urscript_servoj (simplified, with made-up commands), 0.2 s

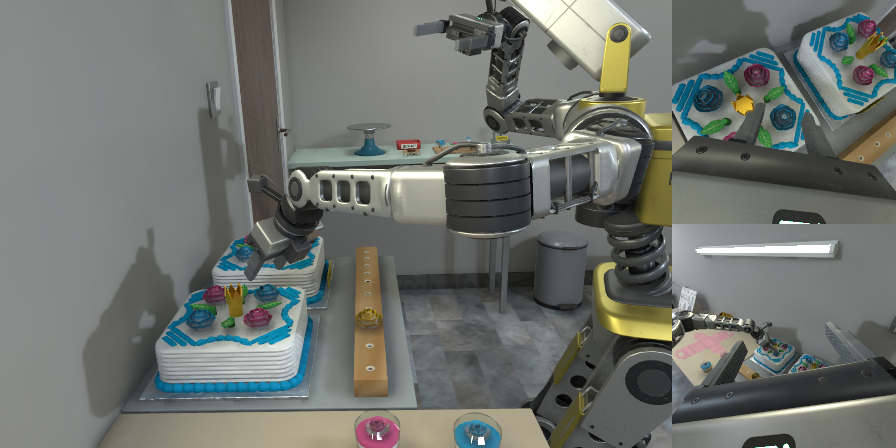R joints 82 47 -24 133 -97 65 19, 354 -71 1360, 57 82 -9, 80 -53 27, 110. L joints 99 67 -105 98 -95 42 11, 566 314 999, 60 -24 -76, -38 -93 -1, 52. Torso joints 426. Base. Camera 114 1044 1344, 38 -87 -31, -92 -38 -5
right: servoj([1.4230, 0.8214, -0.4186, 2.3133, -1.6999, 1.1287, 0.3349])
right: rq_move(0)
left: servoj([1.7239, 1.1720, -1.8387, 1.7027, -1.6617, 0.7407, 0.1948])
left: rq_move(135)
set_torso([0.426])
set_base([0.000, 0.000, 0.0000])

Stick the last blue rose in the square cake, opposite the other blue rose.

left: servoj([1.7853, 1.2721, -1.8101, 1.7900, -1.6878, 0.8272, 0.2597])
